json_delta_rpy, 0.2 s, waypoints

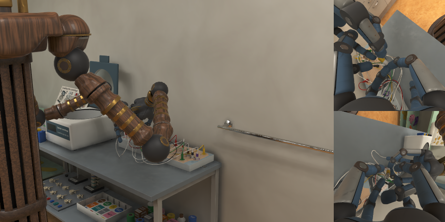R 562 -29 240, 0 71 -71, 71 50 50, 44, tips 0 -32 179, 32 0 179, 0 32 179, -32 0 179. L 564 8 199, 0 -71 -70, -100 1 0, 0, tips 0 7 165, 116 0 176, 0 -8 165, -116 0 177. Base. Camera -650 -1413 755, 71 66 -24, 68 -73 -1

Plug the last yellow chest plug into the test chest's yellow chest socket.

{"right": {"position": {"x": 0.1, "y": 9.4, "z": -8.7}, "rotation": {"roll": 0.0, "pitch": -0.2, "yaw": -0.2}, "thumb": {"thumb_x": 0.0, "thumb_y": 0.1, "thumb_z": 0.0}, "index": {"index_x": 0.4, "index_y": -0.1, "index_z": 0.4}, "middle": {"middle_x": 0.0, "middle_y": 0.6, "middle_z": 0.3}, "ring": {"ring_x": 0.3, "ring_y": 0.0, "ring_z": 0.9}}, "left": {"position": {"x": -0.6, "y": -0.3, "z": -0.4}, "rotation": {"roll": 0.0, "pitch": 0.0, "yaw": -0.1}, "thumb": {"thumb_x": 0.0, "thumb_y": -19.9, "thumb_z": -19.0}, "index": {"index_x": -0.2, "index_y": 0.0, "index_z": 0.1}, "middle": {"middle_x": 0.0, "middle_y": 29.1, "middle_z": -29.0}, "ring": {"ring_x": -0.2, "ring_y": 0.0, "ring_z": -0.3}}, "base": {"forward": 0.2, "left": 0.2, "turn_left": 0.0}}
